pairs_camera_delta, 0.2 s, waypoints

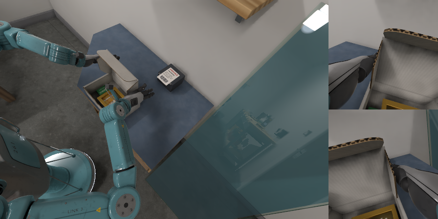R -160 -84 718, -40 -37 84, 92 -12 38, 29, tips 55 104 74, 26 144 97, 4 153 102. L -263 -185 750, 60 61 52, -26 76 -59, 28, tips 52 -105 74, 27 -144 97, 4 -153 102. Base. Camera 735, 16 -44 -88

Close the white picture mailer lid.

R: position x=-17 y=+11 z=-1 rotation rx=-1.2 ry=-0.3 rz=-0.8 grip=+1 thumb thumb_x=+0 thumb_y=+0 thumb_z=+1 middle middle_x=+0 middle_y=+0 middle_z=+0 | L: position x=-11 y=+16 z=-3 rotation rx=+0.1 ry=-1.0 rz=+1.1 grip=+2 thumb thumb_x=+4 thumb_y=+2 thumb_z=+1 index index_x=+0 index_y=+1 index_z=+0 middle middle_x=+0 middle_y=+0 middle_z=+0
